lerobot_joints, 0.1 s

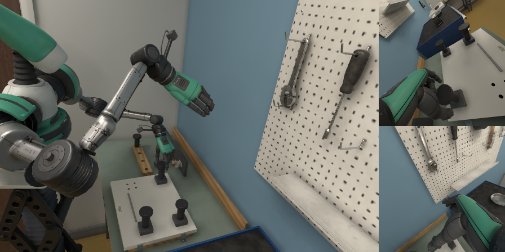R joints 94 46 -57 104 -113 85 -73, 535 -109 575, 34 66 -67, 82 -56 -13, 96, tips 15 -12 123, 21 106 124, 4 106 125, -13 107 122, -28 104 102. L joints 27 45 -33 93 74 -65 -40, 474 197 111, -1 0 -100, -49 87 0, 49, tips 15 -3 124, 15 -90 125, 6 -44 74, -10 -41 65, -22 -40 58. Torso joints 449. Base. Camera 384 -870 852, 17 88 -44, 98 -13 11
{"right_j1.pos": 94.5, "right_j2.pos": 45.7, "right_j3.pos": -56.9, "right_j4.pos": 104.0, "right_j5.pos": -113.5, "right_j6.pos": 85.4, "right_j7.pos": -73.1, "right_grip.pos": 100, "right_thumb_x.pos": 14.9, "right_thumb_y.pos": -12.0, "right_thumb_z.pos": 123.1, "right_index_x.pos": 21.1, "right_index_y.pos": 105.7, "right_index_z.pos": 124.2, "right_middle_x.pos": 3.9, "right_middle_y.pos": 106.3, "right_middle_z.pos": 125.3, "right_ring_x.pos": -12.5, "right_ring_y.pos": 106.7, "right_ring_z.pos": 121.6, "right_little_x.pos": -28.1, "right_little_y.pos": 104.4, "right_little_z.pos": 102.2, "left_j1.pos": 26.6, "left_j2.pos": 44.7, "left_j3.pos": -32.9, "left_j4.pos": 93.2, "left_j5.pos": 73.7, "left_j6.pos": -64.8, "left_j7.pos": -39.7, "left_grip.pos": 51, "left_thumb_x.pos": 15.1, "left_thumb_y.pos": -2.7, "left_thumb_z.pos": 124.0, "left_index_x.pos": 14.9, "left_index_y.pos": -89.9, "left_index_z.pos": 125.2, "left_middle_x.pos": 5.8, "left_middle_y.pos": -43.6, "left_middle_z.pos": 73.8, "left_ring_x.pos": -9.8, "left_ring_y.pos": -40.9, "left_ring_z.pos": 64.6, "left_little_x.pos": -21.8, "left_little_y.pos": -39.6, "left_little_z.pos": 58.0, "t1.pos": 449.1, "forward.pos": 0.0, "left.pos": 0.0, "turn_left.pos": 0.0}

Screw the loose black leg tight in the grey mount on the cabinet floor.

{"right_j1.pos": 94.4, "right_j2.pos": 45.7, "right_j3.pos": -56.9, "right_j4.pos": 103.9, "right_j5.pos": -113.5, "right_j6.pos": 85.3, "right_j7.pos": -73.2, "right_grip.pos": 100, "right_thumb_x.pos": 14.9, "right_thumb_y.pos": -12.0, "right_thumb_z.pos": 123.1, "right_index_x.pos": 21.1, "right_index_y.pos": 105.6, "right_index_z.pos": 124.3, "right_middle_x.pos": 3.9, "right_middle_y.pos": 106.3, "right_middle_z.pos": 125.3, "right_ring_x.pos": -12.6, "right_ring_y.pos": 106.7, "right_ring_z.pos": 121.6, "right_little_x.pos": -28.1, "right_little_y.pos": 104.3, "right_little_z.pos": 102.2, "left_j1.pos": 19.5, "left_j2.pos": 45.7, "left_j3.pos": -30.3, "left_j4.pos": 103.5, "left_j5.pos": 52.1, "left_j6.pos": -59.2, "left_j7.pos": -4.3, "left_grip.pos": 51, "left_thumb_x.pos": 15.2, "left_thumb_y.pos": -3.6, "left_thumb_z.pos": 124.0, "left_index_x.pos": 15.0, "left_index_y.pos": -89.8, "left_index_z.pos": 125.1, "left_middle_x.pos": 5.7, "left_middle_y.pos": -43.7, "left_middle_z.pos": 73.9, "left_ring_x.pos": -9.8, "left_ring_y.pos": -40.5, "left_ring_z.pos": 65.9, "left_little_x.pos": -20.9, "left_little_y.pos": -39.6, "left_little_z.pos": 59.0, "t1.pos": 448.9, "forward.pos": 0.0, "left.pos": 0.2, "turn_left.pos": 0.0}
